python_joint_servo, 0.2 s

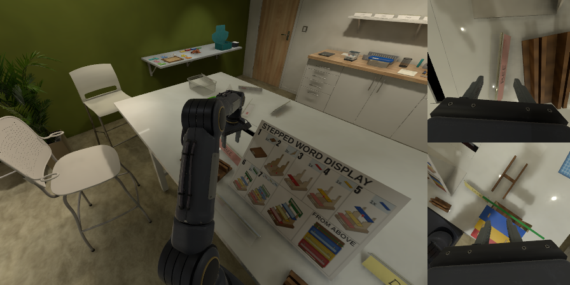R joints 27 10 18 56 -9 100 -55, 447 -388 338, 23 20 -95, 65 -76 0, 34. L joints 22 33 -13 63 -10 73 -128, 490 518 71, 0 0 -100, -99 12 0, 68. Torso joints 592. Base. Head 51 40. Camera 26 67 616, 48 60 -65, 78 -62 0
right.servo_j([0.464, 0.177, 0.314, 0.974, -0.158, 1.740, -0.956])
right.gripper.move(0.034)
left.servo_j([0.387, 0.581, -0.235, 1.105, -0.174, 1.280, -2.230])
left.gripper.move(0.068)
torso.move(0.592)
base.move(0.000, 0.000, 0.000)
head.move(0.896, 0.702)

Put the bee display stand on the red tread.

left.servo_j([0.391, 0.590, -0.234, 1.117, -0.173, 1.259, -2.229])
